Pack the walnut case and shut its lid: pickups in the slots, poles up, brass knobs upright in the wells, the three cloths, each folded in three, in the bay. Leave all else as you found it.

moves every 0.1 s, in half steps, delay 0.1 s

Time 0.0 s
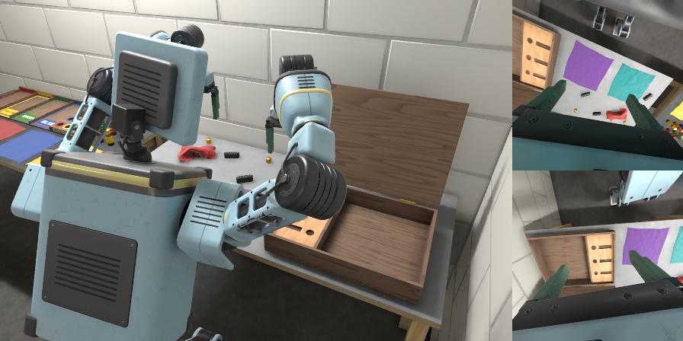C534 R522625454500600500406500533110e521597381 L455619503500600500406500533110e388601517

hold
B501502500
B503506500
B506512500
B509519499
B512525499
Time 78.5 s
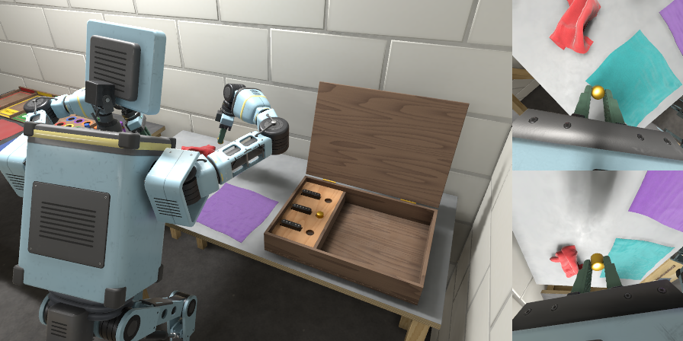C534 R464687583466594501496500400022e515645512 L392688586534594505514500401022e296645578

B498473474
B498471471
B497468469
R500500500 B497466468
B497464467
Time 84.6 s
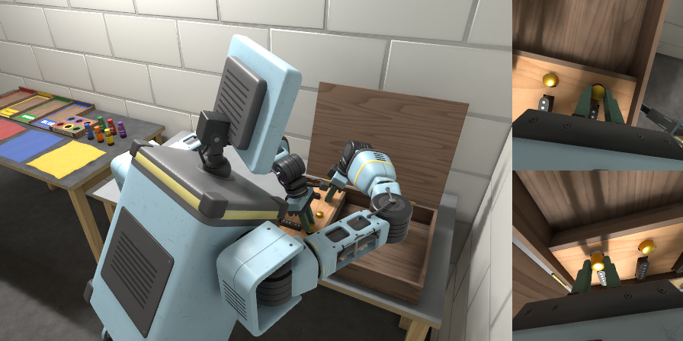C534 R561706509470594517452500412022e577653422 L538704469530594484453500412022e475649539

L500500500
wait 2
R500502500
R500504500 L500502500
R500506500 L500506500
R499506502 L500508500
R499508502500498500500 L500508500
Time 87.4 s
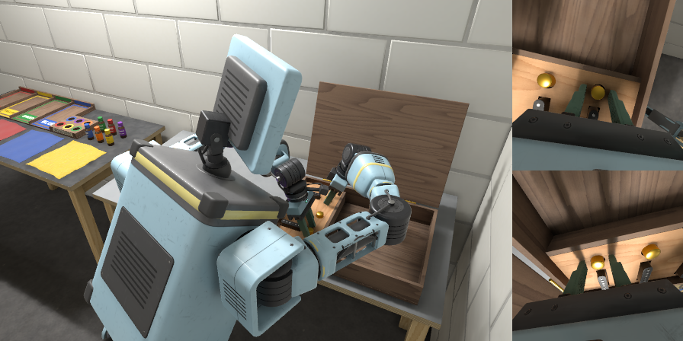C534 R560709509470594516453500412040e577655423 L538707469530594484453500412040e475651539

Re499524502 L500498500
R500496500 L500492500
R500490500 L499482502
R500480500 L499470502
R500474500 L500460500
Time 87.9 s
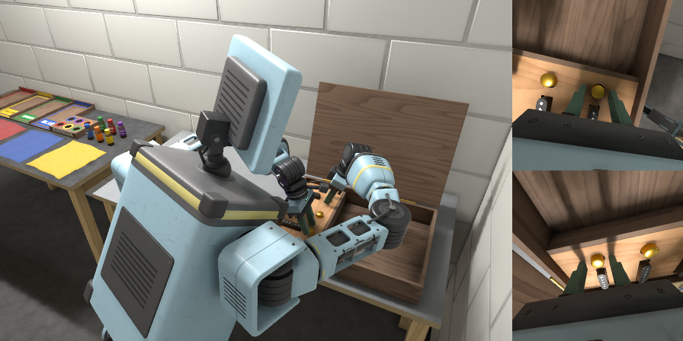C534 R560707509470594516453500412040e577657423 L538703469530594484453500412040e475649540

R498468499 L496456505
R498462499 L488454511502500501500
R494460500500500497500 L472464526502500504500
R489460504 L455476546502500507500
R478470504497500495500 L442492558505500510500
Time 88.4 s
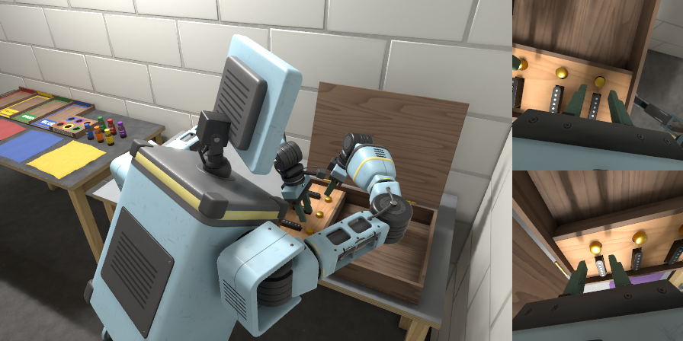C534 R559697509471594516453501412040e577653424 L532693475527595485453500412040e469644544

R468480506495502493500 L436496561505502510500e439488537
R459490507494502492500 L436498561505502510500
R454496507494502489500 L435498563506502511500
R450500509492502488500 L434500564506502511500
R448500508492502488500 L435498565505502510500
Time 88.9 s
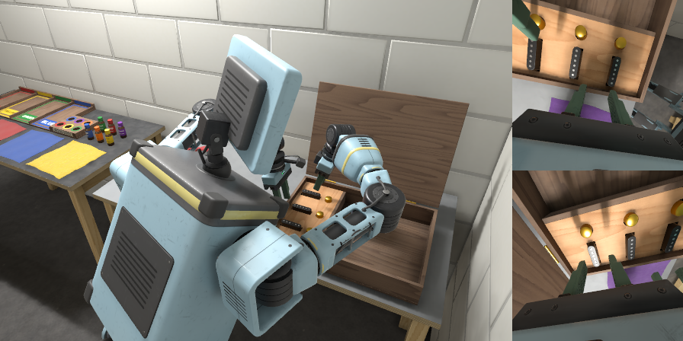C534 R550694511478597512452500413040e574649428 L517693490520598490451501413040e455642551

R450500509494502489500 L435498565505502510500
R450500509494502489500 L435498563506502511500e425496519
R450500509494502489500 L436498561506500511500e426494515
R448498508495502488500 L436498564506500511500e427500511
R450498509495502488500 L434500564505502512500e423504510
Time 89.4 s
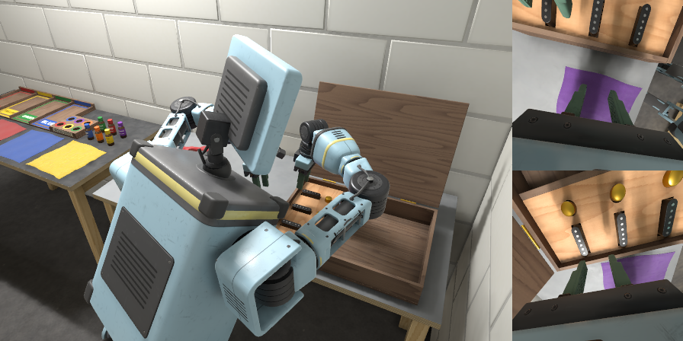C534 R534693514490599506450500414040e565644438 L497692510510599495450501413040e430642558

R451502508492502488500 L435500563504502511500e425506504
R452502509494502489500 L438498562505502510500e425504501
R452510509494502492500 L436500564505502510500
R457514510497502495500 L442510564505502507500
R460528510498502496500 L446526562503502505500
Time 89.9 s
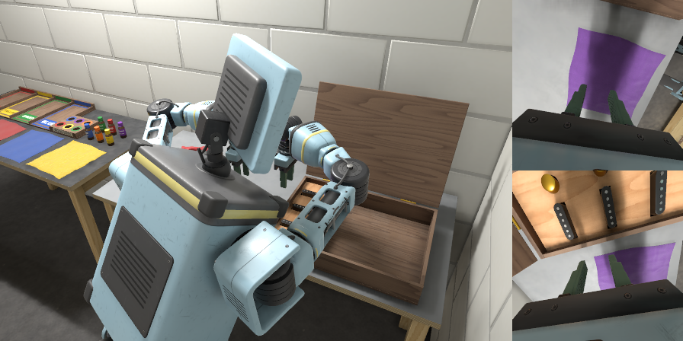C534 R521695516499600500448500415040e555643447 L480693527502600499448500414040e409645559

R464534511 L453536560
R465538512500502500500 L456544560
R468538512 L460544555502502501500
R472534510500502500500 L465540549
R477528509e482508511 L470534543
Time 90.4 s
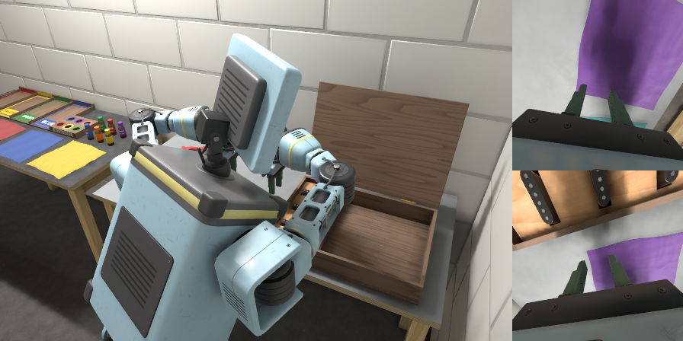C534 R512705520500600500447500415040e549648452 L469704542500600500447500415040e393651555

R481524507 L474528536
R483518507 L481522528
R489514504 L486516519500502500500
R495508503500502500500 L492510512
L496504505
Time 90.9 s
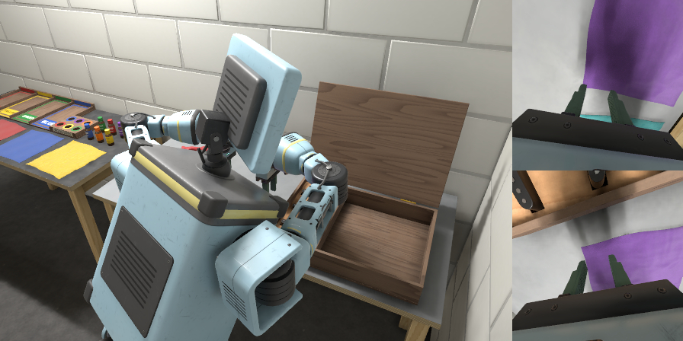C534 R509709521500600500446500416040e546649454 L464709549500600500446500416040e387653553

hold
hold
hold
R502510501 L502508501
R503522505500498500496 L503520503501500498496
R503530508 L503528503
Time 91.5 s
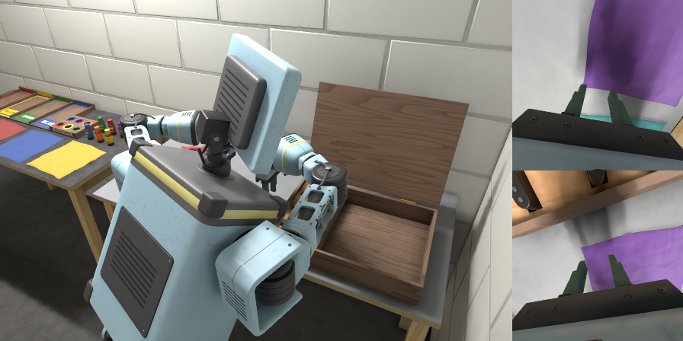C534 R509711522501600500446500416037e546651455 L464711550500600500446500416036e387654553

R503534508 L503532503
R505536507 L503532503500498500500
R503536505500500503500 L500532503
R500532503 L499530502
R500526500500500500500 L500524500
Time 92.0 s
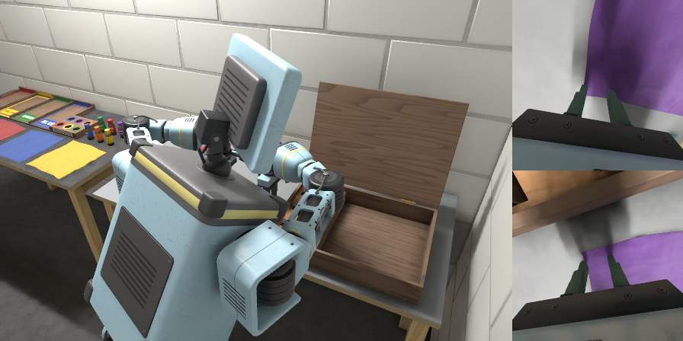C534 R510721523499600500447499416036e545657455 L465720550500600500447500415036e388656553

R500514500 L500512500
hold
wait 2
L500500500
R500504500 L500504500
R500506500 L500506500
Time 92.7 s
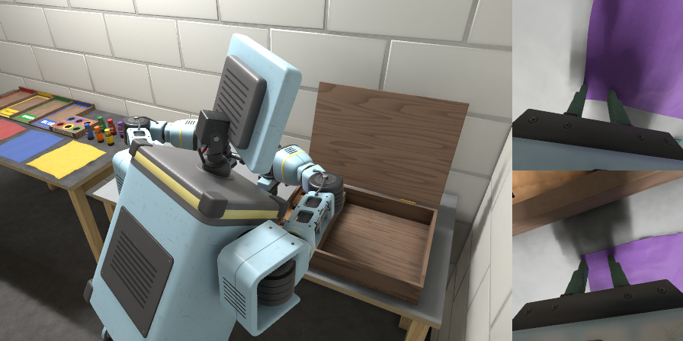C534 R510723523500600500447500415036e545658455 L465722550501600500447501415036e388656553

R500508500 L500506500
R500506500 L500506500
R500508500 L500506500
L500508500
R500506500
R500506500500500500494 L500508500500500500494
L500506500
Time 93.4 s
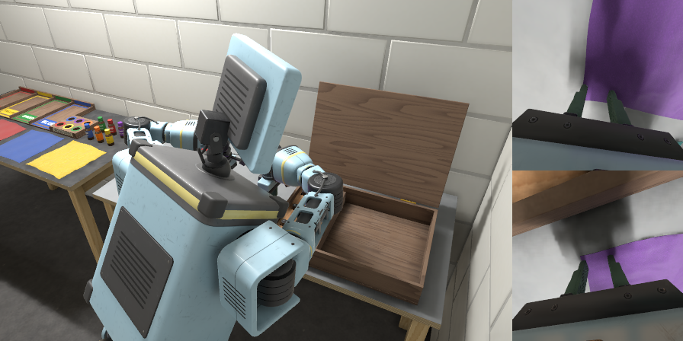C534 R510723523500600500447500415036e544658455 L465722550500600500447500415036e388657553

R500508500 L500506500500500500490
hold
R500506500500500500497 L500506500500500500505
hold
hold
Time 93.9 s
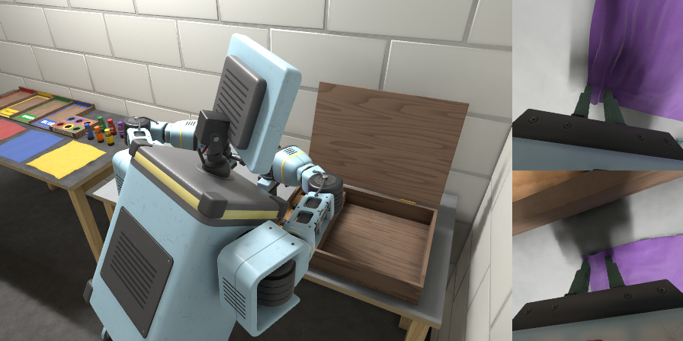C534 R510723523500600500447500415028e544658455 L465722550500600500447501415027e388657553

hold
R500506500500500500495 L500506500500500500495
hold
hold
L500508500
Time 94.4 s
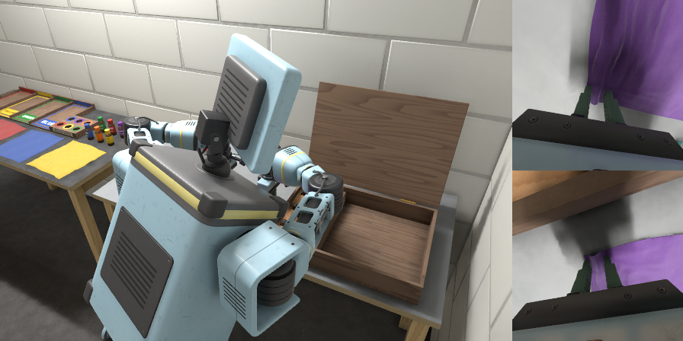C534 R510723523500600500447500415023e545658455 L465722550500600500447501415023e388657553

R502508501499500502496 L500506500500500500496
hold
R500506500500500500500
hold
R502506501500500500496 L500508500500500500496
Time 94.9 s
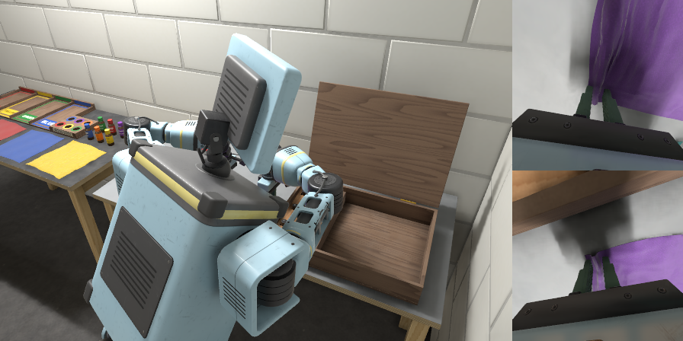C534 R510723523500600500447500415019e545658455 L465722550500600501447501415019e388657553

hold
L500506500
R500508500
R500508500500500500496 L499506502500500500496
R500506500
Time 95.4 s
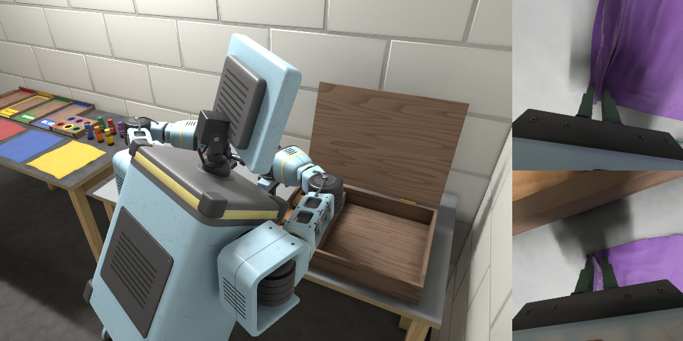C534 R510723523500600500447500415011e544658455 L465722550500600501447501415011e388657553

hold
L500508500
R502506501500500500497 L500508500500500500497
L499506502
hold
R500508500
R500508500500500500497 L499508502499500502497
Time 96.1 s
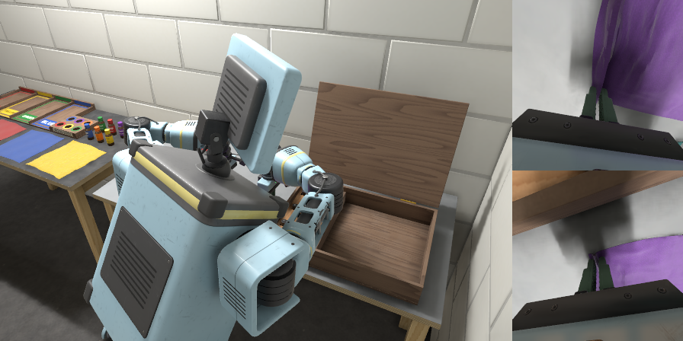C534 R510723523500600500447500415007e544658455 L465722550501600501447501415007e388657553

R502506501
R502506501499500502504 L500506500500500500504
hold
R500508500500500500495 L500508500500500500495
hold
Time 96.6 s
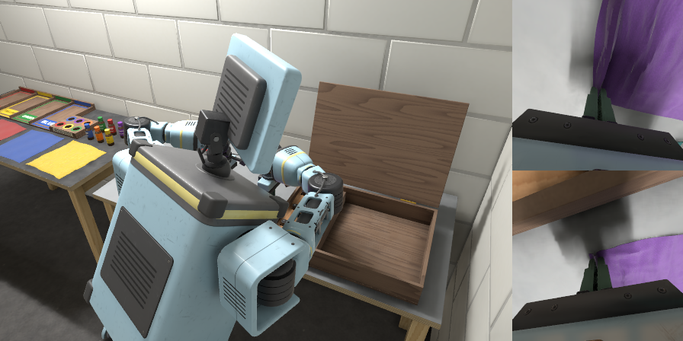C534 R510723523499600500447500415003e544659455 L465722550501600501447501415003e388657553

R500506500 L500506500
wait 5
R500498500 L500498500
R501488498 L500488500
R501470498498500499500 L498472499499500502500
R503458497 L500458494
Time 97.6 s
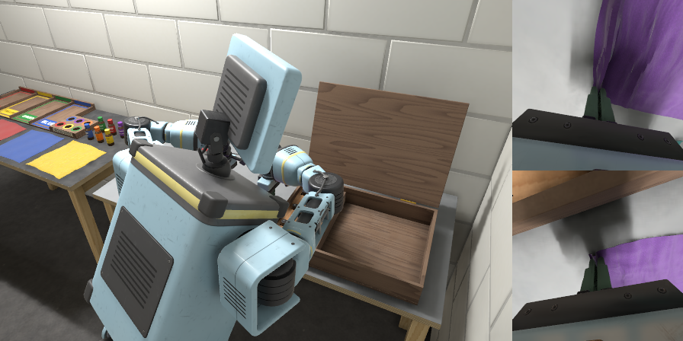C534 R510721523500600500447500415002e545657455 L465721550500600500447500415002e388656553

R504454495500498500500 L499454492
R505454494500496500500 L501454490500498500500
R504456493 L501454490
R502454494500498500500 L501454490500496500500
R504454493500496500500 L499454489
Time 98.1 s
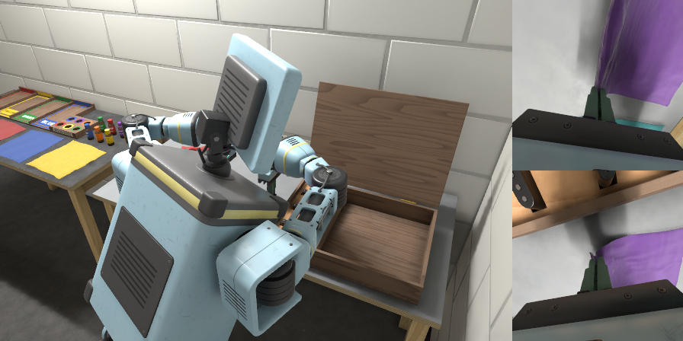C534 R510709522500600500448500414002e547651454 L465708548500600500448500415002e388653553

R505454494 L499456489499498502500
R505454494498498499500e502468494 L501454490500498500500
R504458495498498499500 L501458490500496500500
R504466495500498500500 L499466492
R503480497 L500478494
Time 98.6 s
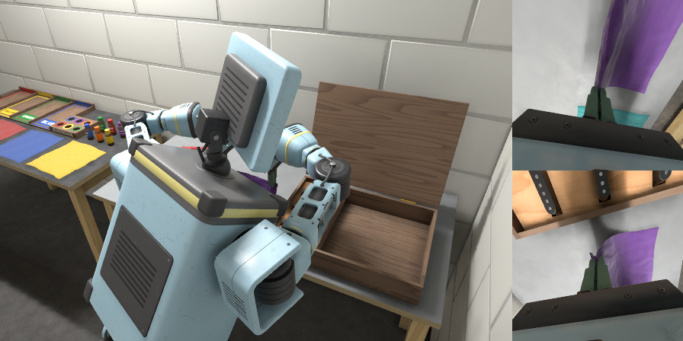C534 R511697520500600500451500413002e548644453 L465696545500600500451500413002e388650553

R501488498500498500500 L500488497
hold
hold
hold
hold
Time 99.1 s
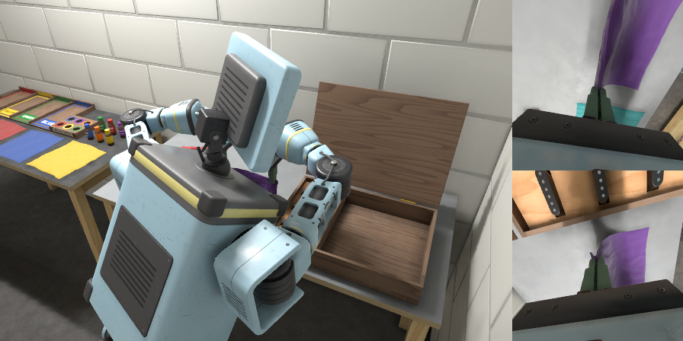C534 R512695520500600500451500413002e548643453 L465694544500600500451500413002e389650553

R503494500 L502494501
R503486500501500498500 L503486500501498498500
R504478501 L504478501504498498500
R506474500504500498500 L504474501504500498500
R506468500505500497500 L506468500504500498500
R507464501505498497500 L506462500504500498500
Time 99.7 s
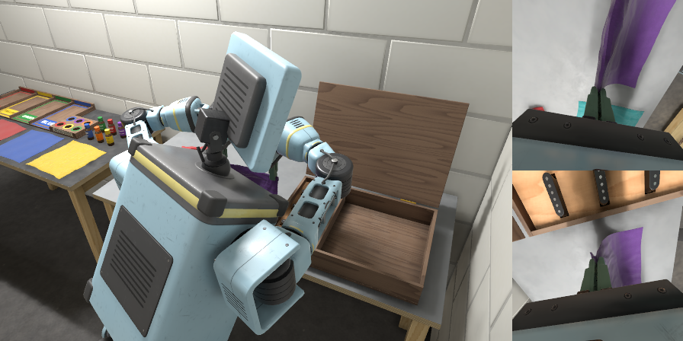C534 R513690520501600502451502413002e549640452 L466689544501600502451502413002e390648554

R507458501505498497500 L507458501505500497500
R508452499505500497500 L508452499508498497500
R511446499507500495500 L508446499508498497500
R510440501510498495500e503462487 L510440501508500497500
R510436501510498495500e502458486 L513438501508498497500
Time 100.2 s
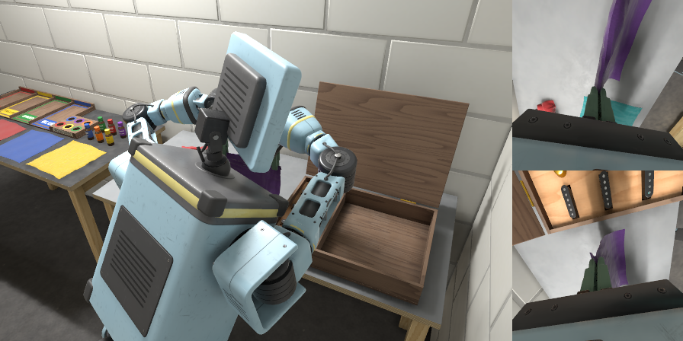C534 R515677520505600508452509413002e550632449 L468676544504600508452509413002e394644555

R511436499510500495500e501462487 L511436499510498495500
R516436500510500495500e502466486 L515436498510498495500
R520438499510498495500e503468484 L520436496510498495500e529464504
R525438498510496495500e507468480 L524438494510498495500e528454498
R530442497510496495500 L528442492510498495500e530454497
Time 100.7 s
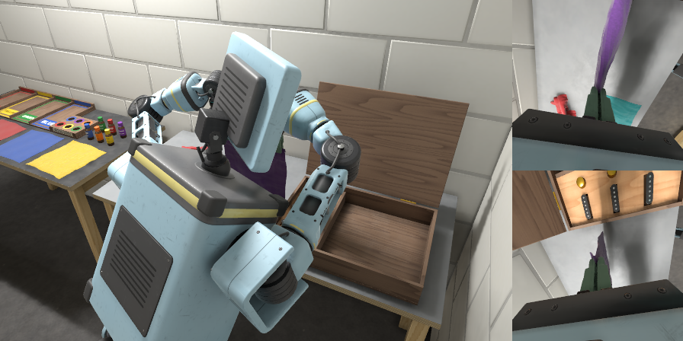C534 R519659520509598517454519413002e550623445 L472658544509598517454519413002e401635555

R534444495510498495500 L530444489510496495500e537458497
R535448493510498495500 L535446488510496495500e542460497
R542458491510496495500 L542458486510498495500
R549470487507496495500 L547470483508498497500
R554482483504496498500 L552482479504496498500
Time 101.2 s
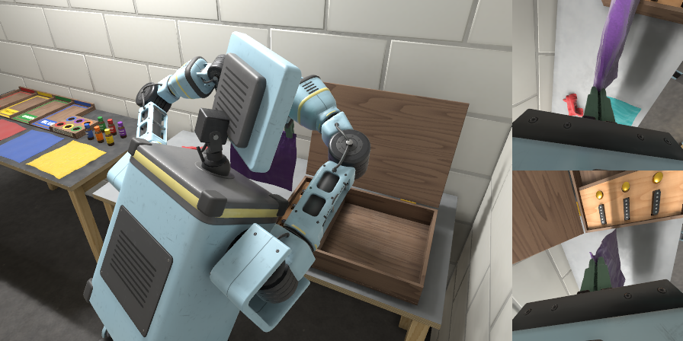C534 R529645518513596526458528414002e555618438 L482644540512596525458528414002e413625555

R558492482 L558492476501496498500
R562498480501498498500 L559498475501496498500
R564500479501496498500 L561500473
R564500479 L561502473501498498500
R564500479501498498500 L562502474501496498500e557478483
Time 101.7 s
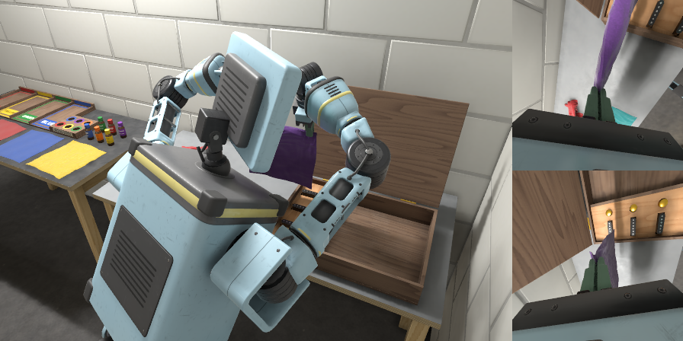C534 R545644512512595528461530413002e565620430 L497643533512595527460530413002e430620552

R562500480501496498500 L562500474501496498500e549462474
R562500480e527504465 L561498473e549466471
R562500480503496500500e525504466 L561498473501498498500e554478475
R562498480 L561500473501496498500e558484473
R562500480501496498500 L561500473503496500500
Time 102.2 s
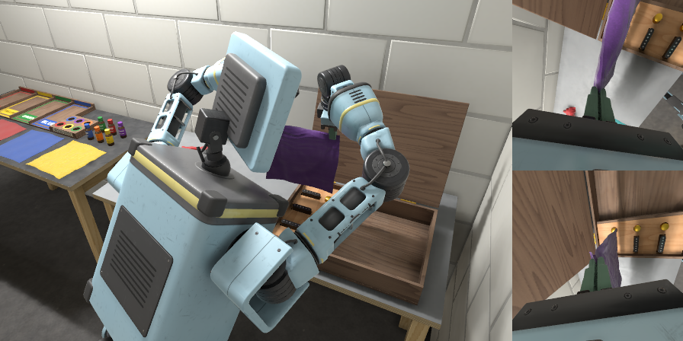C534 R563644506512595529463532412002e572622421 L514643526512595528463531412002e444613545

R562500480 L561500473
R564498479501498498500 L561500473503498497500
R564498479503496500500 L561500476503496497500
R564500479 L562500474501496498500
R562502480501498498500 L562500474501496498500
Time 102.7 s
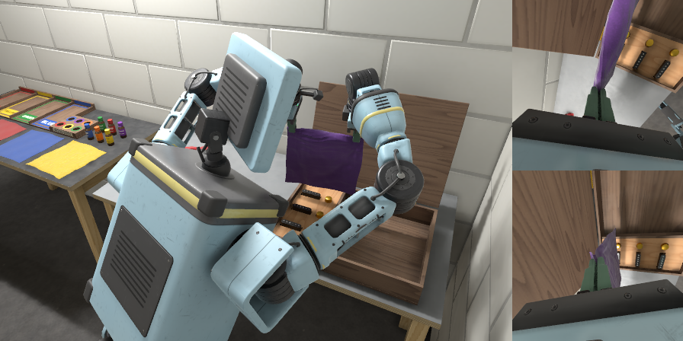C534 R580644500511594531466533412002e576625414 L530643518511595531467533412002e460611536

R561500482501496498500e510500479 L559500475
R560498480 L556500475501498498500
R555498482501498498500 L552500477501498498500
R548500484501498498500 L547500480501496498500
R543500487 L541498483
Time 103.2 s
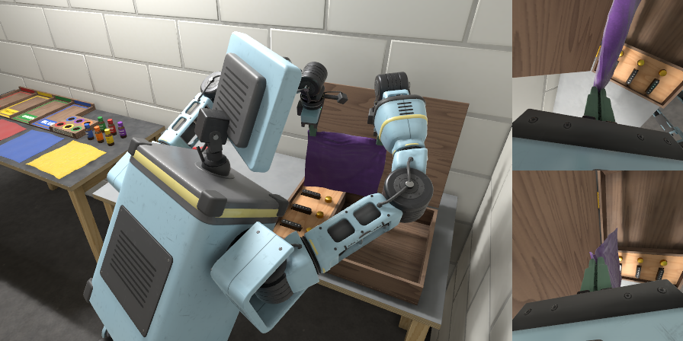C534 R596644495511594532469534411002e578626409 L546643512511594532469533411002e473611525

R537500487501498498500 L537500485
R532500491 L530500487
R526500491500498500500 L526500488501498498500
R521500494500498500500 L521500491
R515500495 L515500495
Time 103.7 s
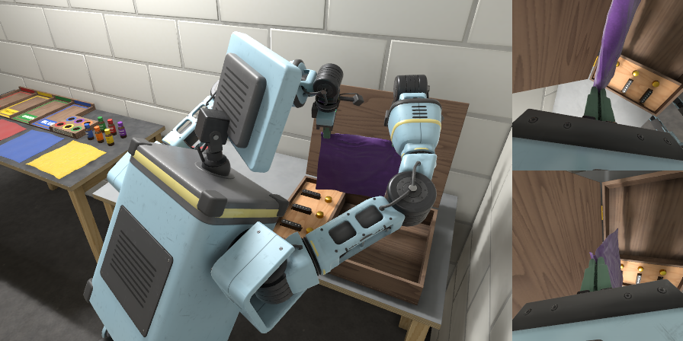C534 R604644492511594532470534411002e579627408 L554643508511594532471534411002e480611518

R508500497 L508500497
hold
hold
hold
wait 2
B502500495
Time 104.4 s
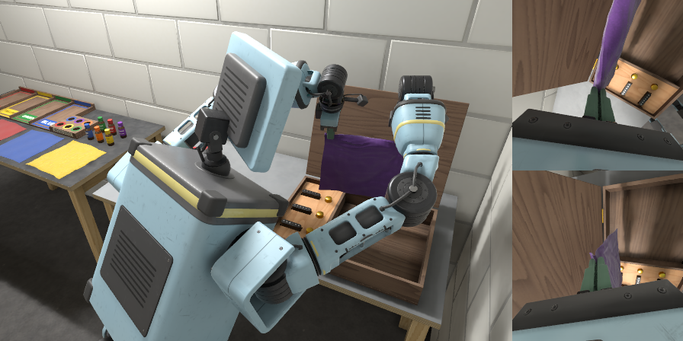C534 R606644491511594532470534411002e579627408 L556643507511594532471534411002e480612517

B507501481
B513502463
B517502451
R504502501 B518502449
B515502458
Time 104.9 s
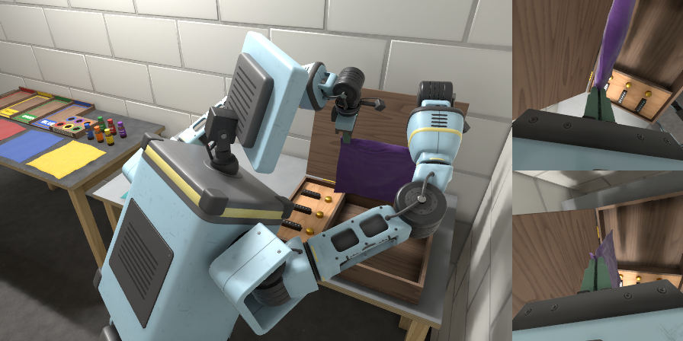C534 R619644475515594531459534415002e581627396 L572643497515594530459534415002e498612517

B509501475
hold
hold
hold
hold
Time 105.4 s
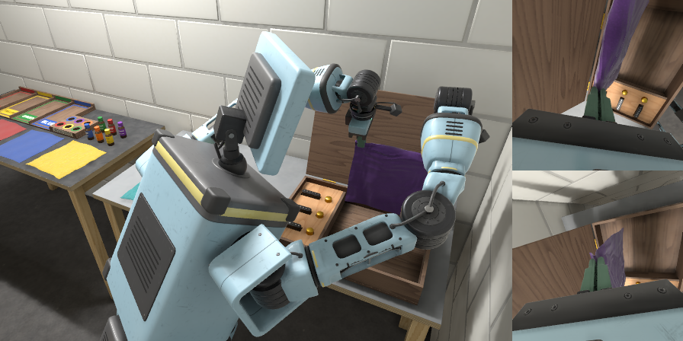C534 R623644469517594530455534417002e582627392 L576643493517594530456534417002e504612516

hold
hold
hold
hold
hold
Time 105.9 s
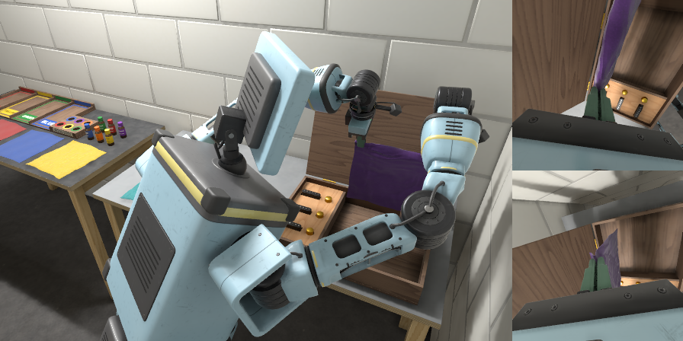C534 R623644469517594530455534417002e582627392 L576643493517594530456534417002e504612516

hold
hold
hold
hold
hold
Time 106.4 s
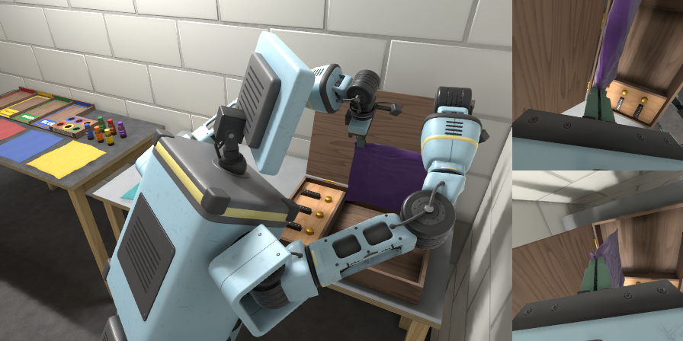C534 R623644469517594530455534417002e582627392 L576643493517594530456534417002e504612516

hold
hold
hold
hold
hold
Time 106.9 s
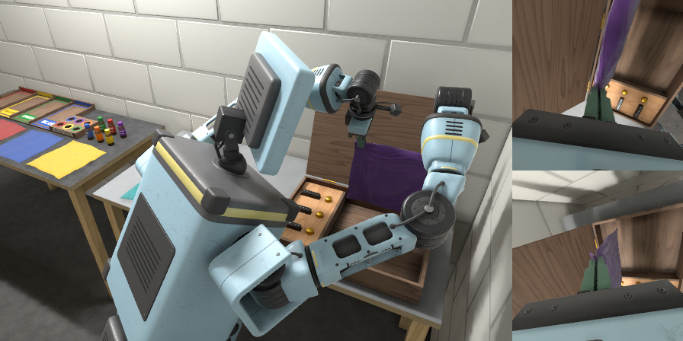C534 R623644469517594530455534417002e582627392 L576643493517594530456534417002e504612516

hold
hold
hold
hold
hold
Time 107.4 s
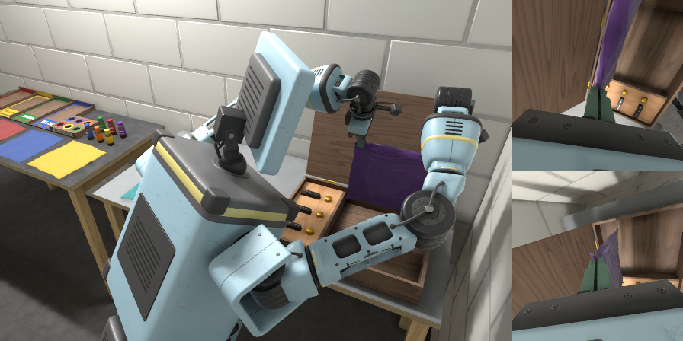C534 R623644469517594530455534417002e582627392 L576643493517594530456534417002e504612516

hold
hold
hold
hold
hold
